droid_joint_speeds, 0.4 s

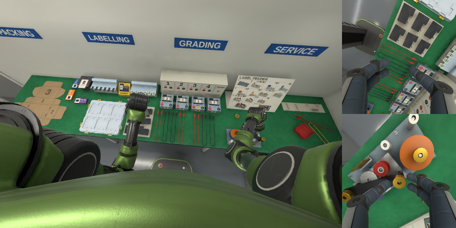R joints 34 16 64 -40 -82 -83, 432 -538 95, 0 1 -100, 56 83 0, 32, tips 0 -25 145, 12 24 146, -12 24 146. L joints -10 -11 132 -20 -85 -153, 423 199 310, 0 0 -100, 93 37 0, 38, tips 0 28 145, 12 -27 147, -12 -27 147. Torso joints 827. Base. Camera 94 5 1010, 42 4 -91, 10 -100 0

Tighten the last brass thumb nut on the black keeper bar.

[0.18, -0.32, 0.41, 0.71, 1.17, -2.12, 0.75, 0.000, 0.000, 0.000, 0.000, 0.000, 0.000, 0.000, 0.000, 0.000, 0.00, 0.00, 0.00, 0.00, 0.00, 0.00, 0.70, 0.000, 0.000, 0.000, 0.000, 0.000, 0.000, 0.000, 0.000, 0.000, 0.000, 0.000, 0.000, 0.000]
